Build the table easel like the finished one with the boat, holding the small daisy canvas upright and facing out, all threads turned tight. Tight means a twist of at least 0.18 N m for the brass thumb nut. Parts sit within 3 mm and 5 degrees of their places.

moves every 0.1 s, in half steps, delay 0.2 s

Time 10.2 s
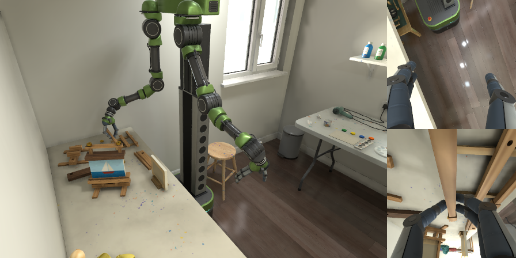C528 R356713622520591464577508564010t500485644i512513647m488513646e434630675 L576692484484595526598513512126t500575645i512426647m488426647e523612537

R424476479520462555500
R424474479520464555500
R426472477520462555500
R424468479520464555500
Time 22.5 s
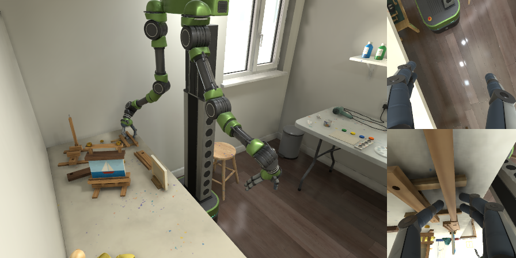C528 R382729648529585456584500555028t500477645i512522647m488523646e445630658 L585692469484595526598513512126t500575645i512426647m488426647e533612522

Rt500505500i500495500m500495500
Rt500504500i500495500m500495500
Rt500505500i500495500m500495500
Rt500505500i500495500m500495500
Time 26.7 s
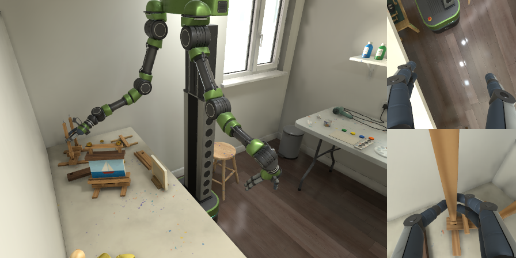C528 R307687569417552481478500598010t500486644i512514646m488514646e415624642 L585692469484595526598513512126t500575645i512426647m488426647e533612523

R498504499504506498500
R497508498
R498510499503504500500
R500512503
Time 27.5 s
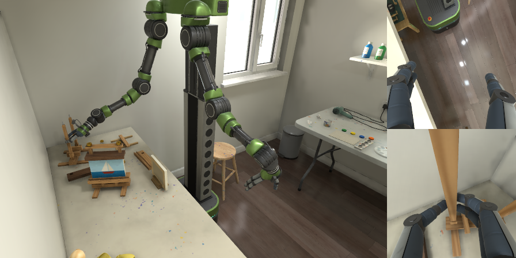C528 R307690569417553485481498598010t500486644i512514646m488514646e414624640 L585692469484595526598513512126t500575645i512426647m488426647e533612523

R502514501
R500512503
R500514503
R500512503
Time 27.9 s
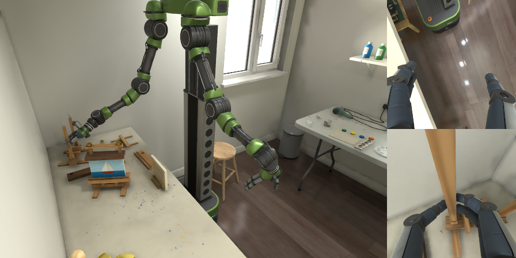C528 R307692569417553485481498598011t500486645i512513646m488514646e412623639 L585692469484595526598513512126t500575645i512426647m488426647e533612523

R500512503
R500510503
R500508503
hold
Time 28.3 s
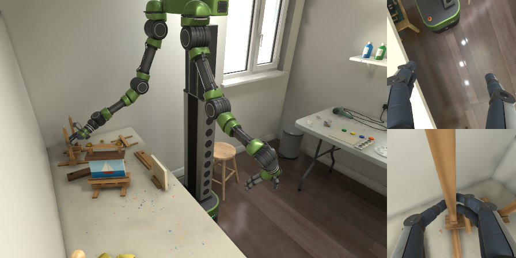C528 R307695569417553485481498598011t500486645i512513646m488514646e411622638 L585692469484595526598513512126t500575645i512426647m488426647e533612523

hold
hold
R499500502500500500500
hold
R500500503
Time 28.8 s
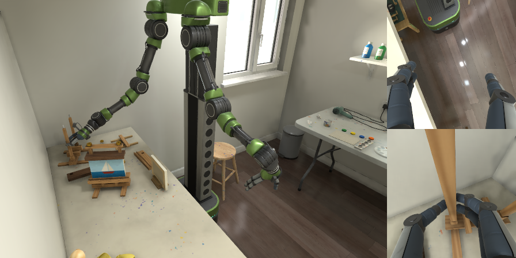C528 R307695568416553485481498598011t500486645i512513646m488514646e410622638 L585692469484595526598513512126t500575645i512426647m488426647e533612523

hold
hold
R500498503
hold
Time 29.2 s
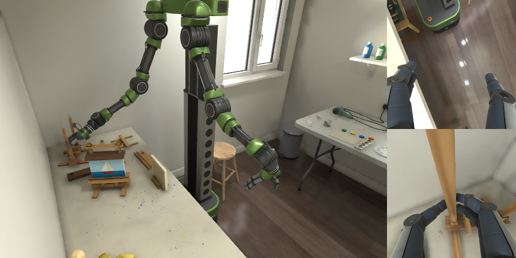C528 R306695568416553485481497598011t500486645i512513646m488514646e410622638 L585692469484595526598513512126t500575645i512426647m488426647e533612523

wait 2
Rt500511496i500489495m500489496
R502502504t500504499i500496499m500496499
R505504503t500499500i500501500m500501500
Rt500498500i500502500m500502500
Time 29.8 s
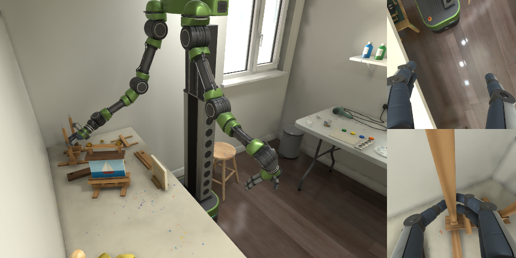C528 R306695568416553485481497598011t500486645i512513646m488514646e410622638 L585692469484595526598513512126t500575645i512426647m488426647e533612523

R505504503501500498500t500497500i500503500m500503500
Rt500496500i500504500m500504500
Rt500488500i500512500m500511500
R500498503t500481500i500519500m500519500
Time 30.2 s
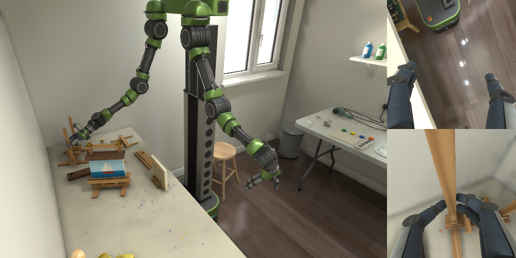C528 R307696569417553485481497598016t500483645i512516647m488516646e410622638 L585692469484595526598513512126t500575645i512426647m488426647e533612523

Rt500475500i500525500m500525500
Rt500474500i500527500m500527500
hold
hold
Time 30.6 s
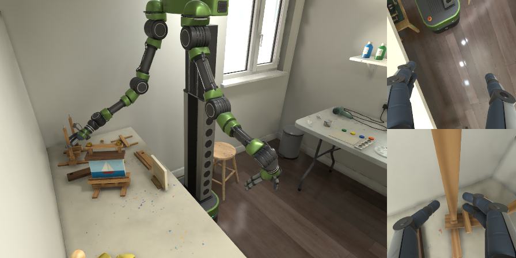C528 R307696569417553485481497598051t500465645i512533647m488533647e410622638 L585692469484595526598513512126t500575645i512426647m488426647e533612523

hold
hold
hold
hold
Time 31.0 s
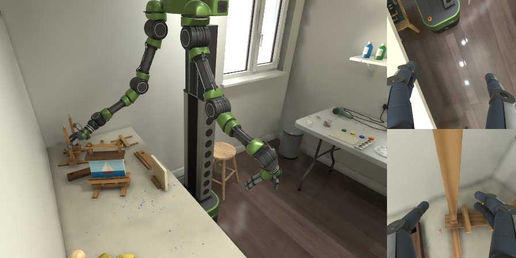C528 R307696569417553485481497598087t500447645i512552647m488551647e410622638 L585692469484595526598513512126t500575645i512426647m488426647e533612523

R500496503
hold
R500496503
R511490505
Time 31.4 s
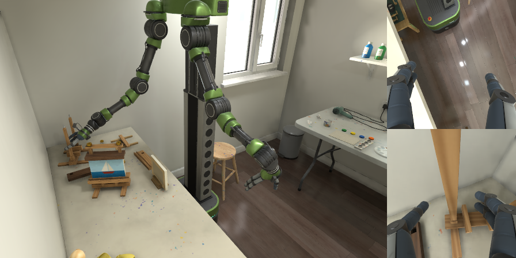C528 R307696569417553485481497598088t500447645i512552647m488552647e410622638 L585692469484595526598513512126t500575645i512426647m488426647e533612523

R524482507
R549472510
R567464513500498500500
R588466518507488497500
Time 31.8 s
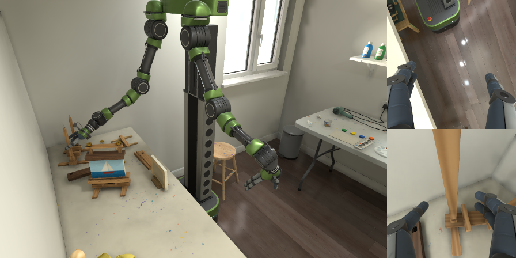C528 R308694569417553485481497598088t500447645i512552647m488552647e413623640 L585692469484595526598513512126t500575645i512426647m488426647e533612523

R600476521513478495500
R606496523523464492500
R606514523528454488500
R603524521532446486500
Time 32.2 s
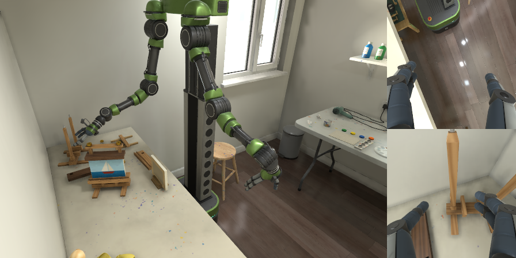C528 R323689571419555482474494596088t500447645i512552647m488552647e427628649 L585692469484595526598513512126t500575645i512426647m488426647e533612523

R603528521535442485500
R602530518535442485500
R605530517535442485500
R603530516533442484500
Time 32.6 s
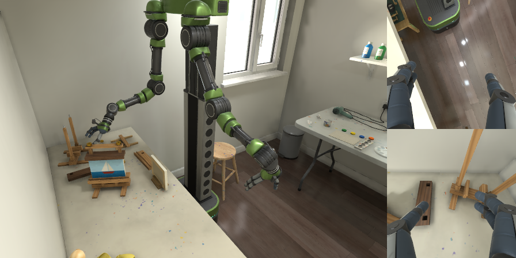C528 R339692574429564472450482585088t500447645i512552647m488552647e437630656 L585692469484595526598513512126t500575645i512426647m488426647e533612523

R605530517533442484500
R603530516533442484500
R605530515535442485500
R603530513535442485500
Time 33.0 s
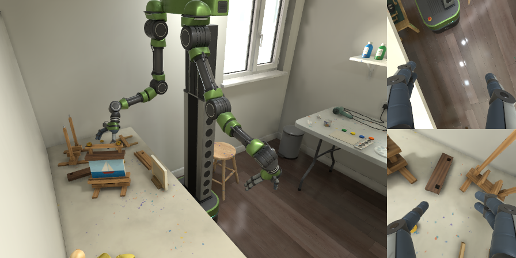C528 R361698577449578464420471553088t500447645i512552647m488552647e440630659 L585692469484595526598513512126t500575645i512426647m488426647e533612523

R603530513535442485500
R603530513534442482500
R606528513534442482500
R606528513534442482500
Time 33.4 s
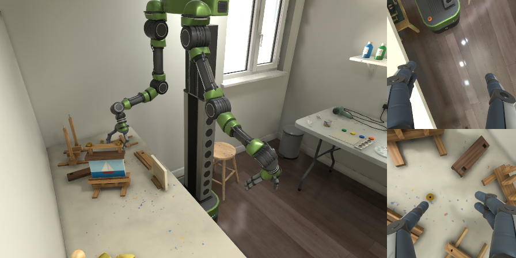C528 R377703579465588467407471520088t500447645i512552647m488552647e441630659 L585692469484595526598513512126t500575645i512426647m488426647e533612523

R603530513535442485500
R603530513535444485500
R603530513533444484500
R592534511530450485500
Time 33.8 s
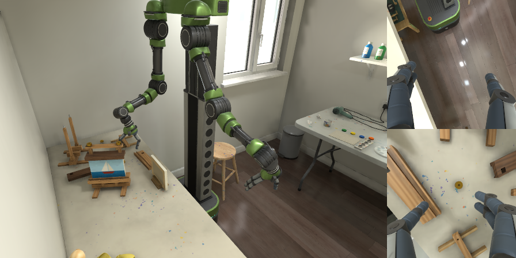C528 R399709582486597480405481475088t500447645i512552647m488552647e439630656 L585692469484595526598513512126t500575645i512426647m488426647e533612523

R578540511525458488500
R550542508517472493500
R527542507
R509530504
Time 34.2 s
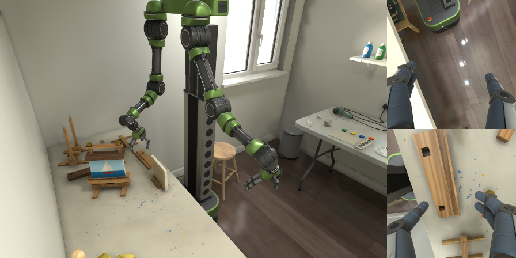C528 R416716584498600496417497445088t500447645i512552647m488552647e436629650 L585692469484595526598513512126t500575645i512426647m488426647e533612523

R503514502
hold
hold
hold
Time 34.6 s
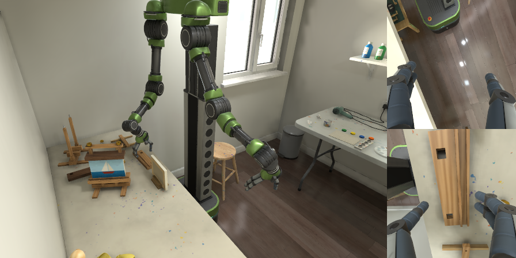C528 R419721584500600500420500440088t500447645i512552647m488552647e435629646 L585692469484595526598513512126t500575645i512426647m488426647e532613523

R489516502492500501500
R474528502484502506500
R453520508483502507500
R440496516
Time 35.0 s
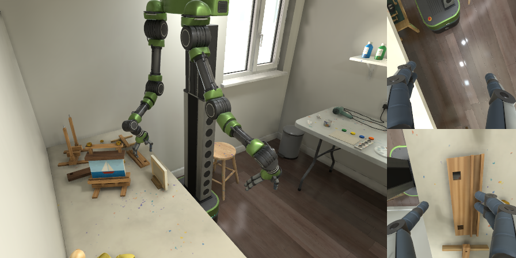C528 R419722584500600499420499440088t500447645i512552647m488552647e435629646 L585692469484595526598513512126t500575645i512426647m488426647e533613523

R442468523503498500500
R457454526513496495500
R476474520515496493500
R489502512511498495500
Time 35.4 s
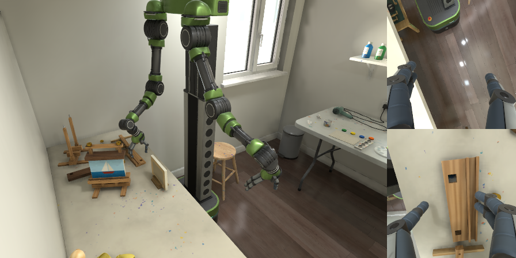C528 R411724586497600492420493441088t500447645i512552647m488552647e435629648 L585692469484595526598513512126t500575645i512426647m488426647e532613523

R497516508
hold
hold
hold
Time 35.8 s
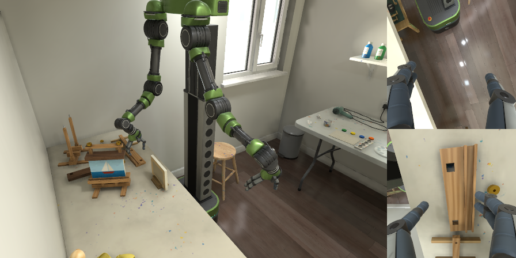C528 R406721589501600500421500439088t500447645i512552647m488552647e432628645 L585692469484595526598513512126t500575645i512426647m488426647e533612523

R504482498499502509500
R509460494495506518500
R516430491489510526500
R522410493482510529500
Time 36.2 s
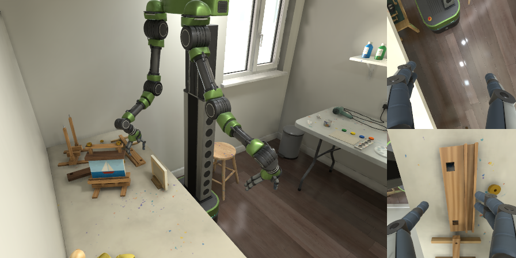C528 R406721589500600500421499439088t500447645i512552647m488552647e433628646 L585692469484595526598513512126t500575645i512426647m488426647e533613523

R528392495473504525500
R529384496466496520500
R529382501462486515500
R528386502462480512500
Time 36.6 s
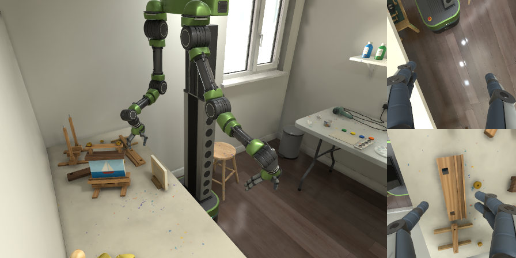C528 R409706587483598490419481444088t500447645i512552647m488552647e441630659 L585692469484595526598513512126t500575645i512426647m488426647e533612523

R527396504464476509500
R522410503468476507500
R517430504475478504500
R512448504481482503500
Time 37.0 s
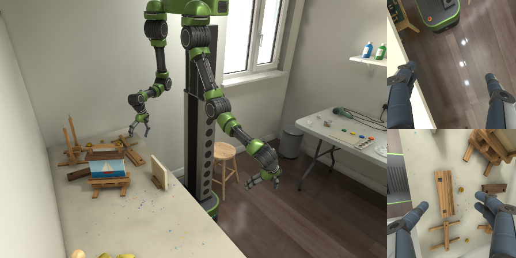C528 R414686586477592467427461443088t500447645i512552647m488552647e447629674 L585692469484595526598513512126t500575645i512426647m488426647e533612523

R508470503
hold
R500498503
R500500503500498500500
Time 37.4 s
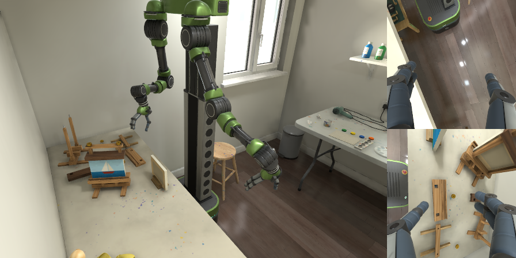C528 R417675586479586453435452441088t500447645i512552647m488552647e450627681 L585692469484595526598513512126t500575645i512426647m488426647e533612523

hold
hold
hold
B502503506
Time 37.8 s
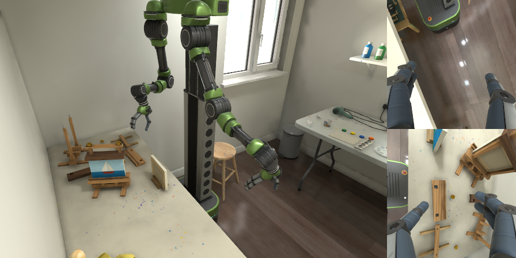C528 R417675586480586453436452440088t500447645i512552647m488552647e450627681 L585692469484595526598513512126t500575645i512426647m488426647e533612523

B506508518
B511515531
B515520543
B518526553
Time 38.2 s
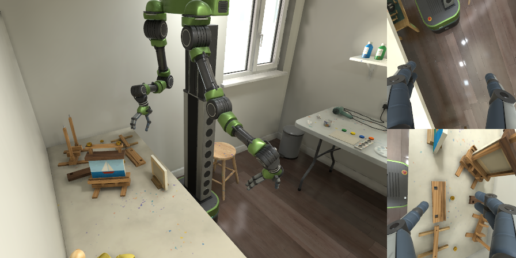C528 R418675583481586452437452439088t500447645i512552647m488552647e449627679 L589692470483595526598513514126t500575645i512426647m488426647e535612522

B521530562
B523534568
B524536574
B524537577
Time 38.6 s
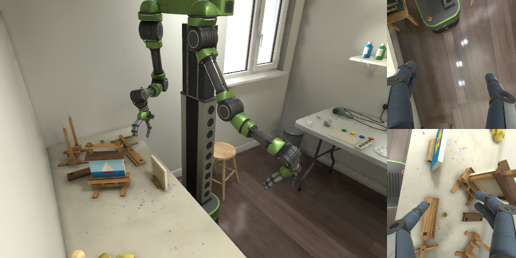C528 R425675560489586450447452430088t500447645i512552647m488552647e441627659 L611692474480595523595513529126t500575645i512426647m488426647e550612517

B524537577
B524536575
B523534571
B521531565
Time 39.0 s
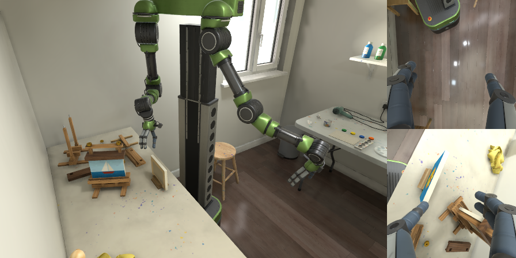C528 R443675528500586449464452420088t500447645i512552647m488552647e436627629 L643692486475595518586513549126t500575645i512426647m488426647e574612515

B518527557
B515523548
B512517536
B508511524
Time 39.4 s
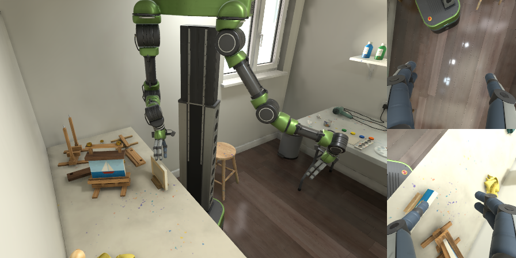C528 R464675504510586450481452414088t500447645i512552647m488552647e437627602 L669692503472595513575513565126t500575645i512426647m488426647e595613518

R495500504 B504505511
hold
hold
hold
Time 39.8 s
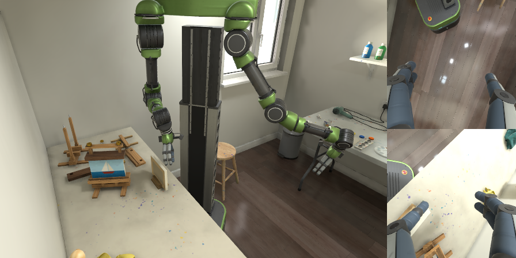C528 R474675496514586451488452413088t500447645i512552647m488552647e439627592 L678692511471595510569513571126t500575645i512426647m488426647e603613520

hold
hold
hold
hold
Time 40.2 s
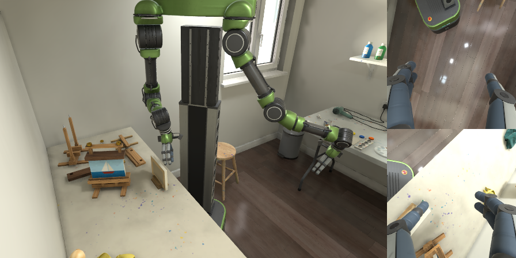C528 R473675497514586450487452413088t500447645i512552647m488552647e439627592 L677692511471595510569513571126t500575645i512426647m488426647e603612520

hold
hold
R484486489495502504500
R470472474489506509500
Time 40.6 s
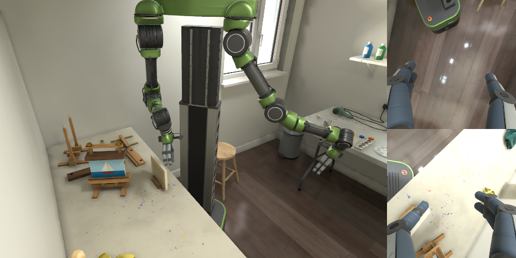C528 R473675497514586450488452413088t500447645i512552647m488552647e439627592 L678692511471595510569513571126t500575645i512426647m488426647e603612520

R451454456481510516500
R435442447476512520500
R418434443474514523500
R407432445476514524500
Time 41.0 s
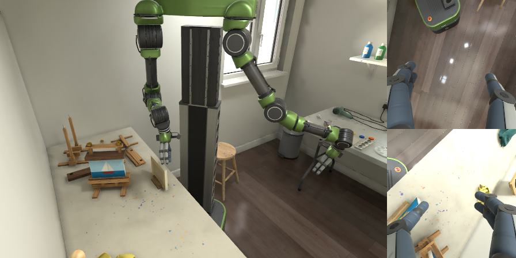C528 R469671492509583445487447416088t500447645i512552647m488552647e440627591 L677692511471595510569513571126t500575645i512426647m488426647e603612520

R398432450477514526500
R391434460479512527500
R385438476483508527500
R380444489488506528500
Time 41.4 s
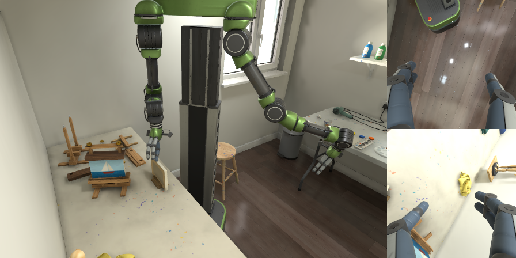C528 R453659482493574434490433426088t500447645i512552647m488552647e443628589 L677692511471595510569513571126t500575645i512426647m488426647e603612520

R378454507494502525500
R375462525498500523500
R375470542505496521500
R378480556511494520500
